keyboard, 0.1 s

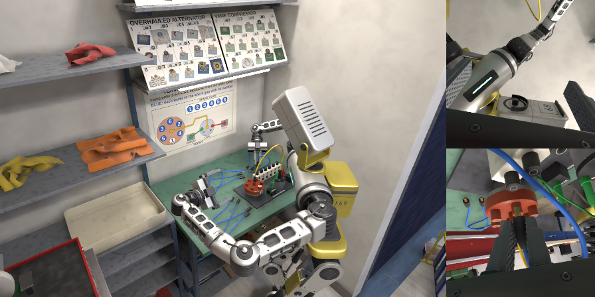R 193 902 1328, -2 66 -75, 100 -1 -4, 14. L -5 699 875, 72 13 68, -39 -74 55, 110. Base. Camera 1043, 0 52 86, 100 1 0

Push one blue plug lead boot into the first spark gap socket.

R> f5 x14
